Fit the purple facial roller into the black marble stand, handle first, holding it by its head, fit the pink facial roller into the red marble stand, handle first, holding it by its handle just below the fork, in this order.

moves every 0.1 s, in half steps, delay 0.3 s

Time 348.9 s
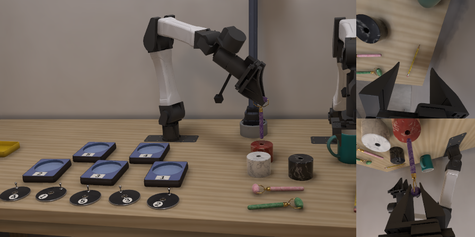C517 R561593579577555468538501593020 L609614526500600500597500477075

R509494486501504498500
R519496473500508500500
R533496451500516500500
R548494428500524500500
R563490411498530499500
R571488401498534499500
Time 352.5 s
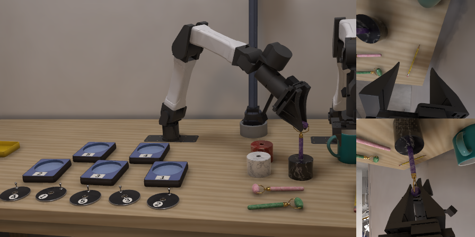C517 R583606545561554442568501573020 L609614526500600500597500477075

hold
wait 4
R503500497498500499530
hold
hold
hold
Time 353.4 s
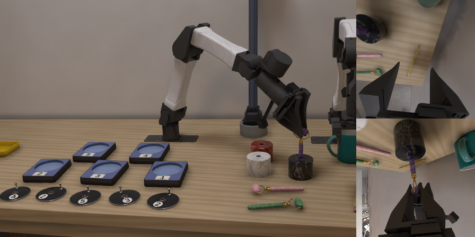C517 R583609545561554442568501573028 L609614526500600500597500477075

R499490497
R492474504
R484446515
R473416526
R453426517500490504500
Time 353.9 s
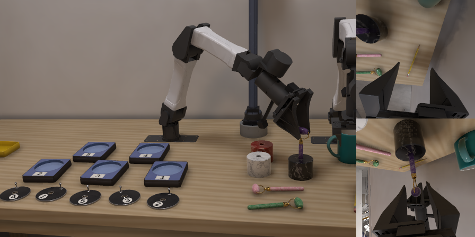C517 R582607546561554442568501573050 L609614526500600500597500477075

R431474491505474515500
R418528463510458525491
R417566443511450528500
R418588433513448528500
R416598428512448530500
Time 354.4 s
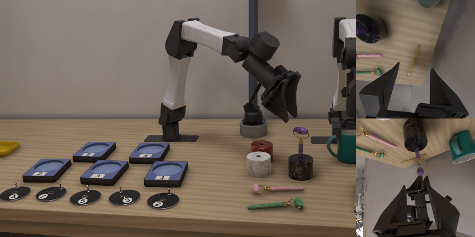C517 R570598545564560452557504582048 L609614526500600500597500477075

R421598432512450530500
R428598437513452528500
R447588453511464521500
R476572474510476514500
R495550492
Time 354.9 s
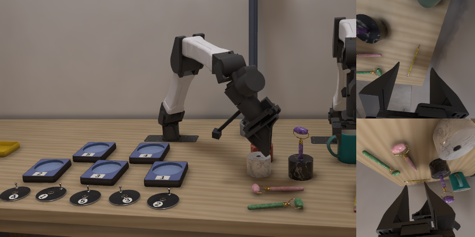C517 R551621527560579486515506599041 L609614526500600500597500477075

R501526498
hold
hold
hold
hold
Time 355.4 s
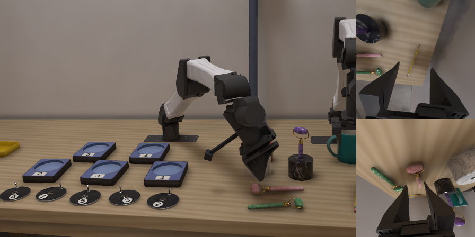C517 R549629525557582493508503600041 L609614526500600500597500477075

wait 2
R509512504
R518526504501496498500
R526540505
R530548505501496498500
R530546505
R526538503
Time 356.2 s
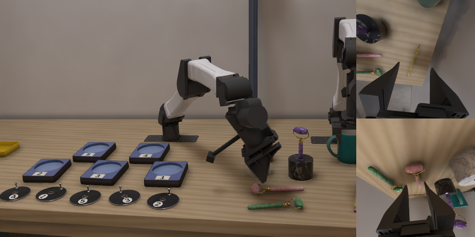C517 R552633525557582494507503600041 L609614526500600500597500477075

R518526503
R511520500
hold
hold
R502504501
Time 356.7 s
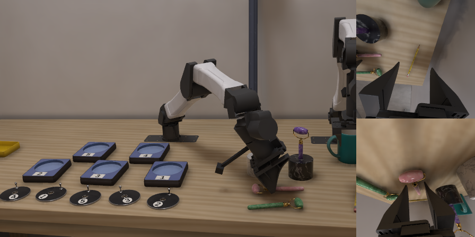C517 R557640526558581495505503600041 L609614526500600500597500477075

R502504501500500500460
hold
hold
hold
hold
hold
